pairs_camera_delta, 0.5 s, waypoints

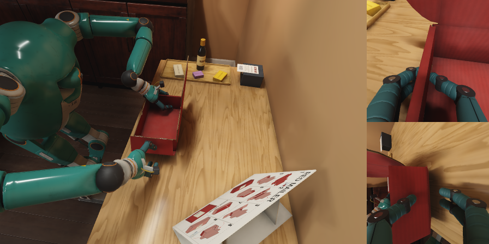R -107 123 746, 33 -6 94, -9 99 10, 42, tips 0 -30 145, 12 29 146, -12 29 147. L -64 -81 1023, 69 44 57, 3 78 -63, 4, tips 0 9 143, 12 -11 146, -12 -12 145. Base. Camera 1499, 3 -68 -73

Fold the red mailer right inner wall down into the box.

R: position x=+7 y=-53 z=+35 rotation rx=+11.6 ry=+1.2 rz=-0.7 grip=+1 thumb thumb_x=+0 thumb_y=+0 thumb_z=+0 index index_x=+0 index_y=+0 index_z=+0 middle middle_x=+0 middle_y=+0 middle_z=+0 | L: position x=+1 y=+3 z=+7 rotation rx=+0.5 ry=-0.6 rz=-0.3 grip=-4 thumb thumb_x=+0 thumb_y=-17 thumb_z=-9 index index_x=+0 index_y=+14 index_z=-6 middle middle_x=+0 middle_y=+14 middle_z=-6
